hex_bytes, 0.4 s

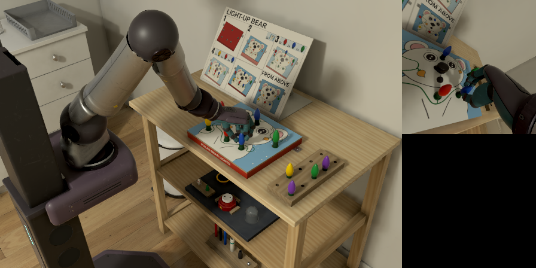R 87 801 1039, 23 97 -1, 94 -22 24, 14, tips 16 31 124, 24 60 125, 7 60 126, -10 43 56, -22 42 51. Base. Camera 876, -3 60 80, 100 5 0

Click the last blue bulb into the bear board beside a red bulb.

7C586756F8008008007DB7FE7248027FE8F18007FF8FE7F38027EF8298057ED83B800800800
